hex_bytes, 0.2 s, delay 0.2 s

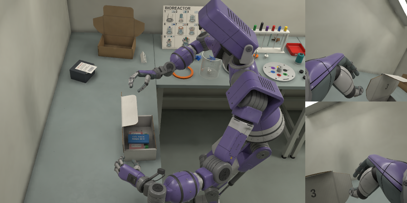R -40 1140 1367, -46 46 -76, -86 -45 25, 30, tips 15 24 124, 21 69 126, 4 69 125, -12 69 122. L -53 1127 873, -10 41 91, 96 28 -2, 30, tips 15 -24 124, 21 -69 125, 4 -69 125, -13 -70 122. Base. Camera 2137, 3 67 74, 100 -4 0

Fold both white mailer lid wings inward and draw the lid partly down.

78B8BA7C387394C910B0A8008008008008008008008008008008008007F67C98D08C292B709B05800800800800800800800800800800800800800800800
